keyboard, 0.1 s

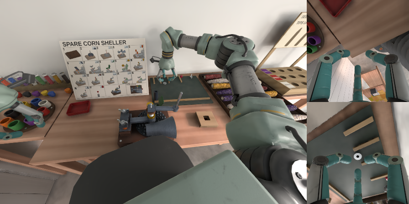R 77 393 561, 1 100 0, 78 -1 63, 35, tips 0 -25 133, 22 13 133, -22 13 133. L -386 281 163, -1 100 1, 99 1 11, 45, tips 0 30 146, 27 -15 147, -26 -16 146. Base. Head -22 47. Camera 430, 0 73 68, 100 0 0

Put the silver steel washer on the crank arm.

R> d1 f8 s1 x1
